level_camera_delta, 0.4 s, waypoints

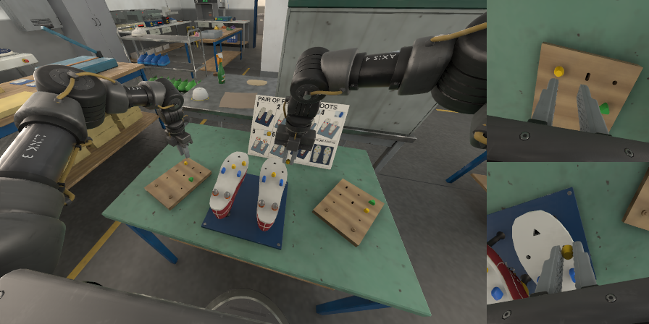R 156 391 402, 0 100 0, 95 0 -33, 14. L -271 501 556, 0 100 0, 82 0 -58, 25. Base. Camera 591, 0 71 71, 100 0 0

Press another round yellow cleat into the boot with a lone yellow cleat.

R436505505500493501486 L487529506500501500500 B500500500
